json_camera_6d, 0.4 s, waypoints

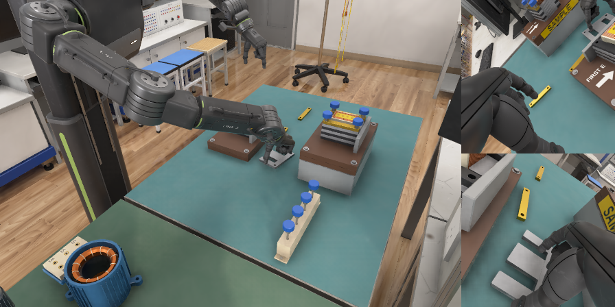R 134 5 1006, -8 74 67, 71 -43 56, 47, tips 13 -1 104, 13 79 106, 5 37 62, -8 34 56, -18 33 50. L 87 -325 1192, 4 81 58, -78 -34 52, 46, tips 12 1 104, 13 -79 105, 5 -37 62, -9 -34 55, -18 -33 50. Base. Camera 617, -3 -81 -58
{"right": {"position": [0.134, 0.005, 1.006], "rotation": [-0.703, -0.516, 0.489, 0.707, -0.428, 0.563], "gripper": 0.047, "thumb": [0.013, -0.001, 0.104], "index": [0.013, 0.079, 0.106], "middle": [0.005, 0.037, 0.062], "ring": [-0.008, 0.034, 0.056], "little": [-0.018, 0.033, 0.050]}, "left": {"position": [0.087, -0.325, 1.192], "rotation": [-0.620, 0.475, -0.625, -0.784, -0.338, 0.520], "gripper": 0.046, "thumb": [0.012, 0.001, 0.104], "index": [0.013, -0.079, 0.105], "middle": [0.005, -0.037, 0.062], "ring": [-0.009, -0.034, 0.055], "little": [-0.018, -0.033, 0.050]}, "base": [0.000, 0.000, 0.000]}

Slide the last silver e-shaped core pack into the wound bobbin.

{"right": {"position": [0.134, 0.014, 1.014], "rotation": [-0.704, -0.514, 0.490, 0.707, -0.436, 0.557], "gripper": 0.046, "thumb": [0.013, -0.001, 0.104], "index": [0.013, 0.079, 0.106], "middle": [0.005, 0.037, 0.062], "ring": [-0.008, 0.034, 0.056], "little": [-0.018, 0.033, 0.050]}, "left": {"position": [0.087, -0.325, 1.192], "rotation": [-0.620, 0.475, -0.625, -0.784, -0.339, 0.520], "gripper": 0.047, "thumb": [0.013, 0.002, 0.104], "index": [0.013, -0.079, 0.105], "middle": [0.005, -0.037, 0.062], "ring": [-0.009, -0.034, 0.054], "little": [-0.018, -0.033, 0.049]}, "base": [0.000, 0.000, 0.000]}
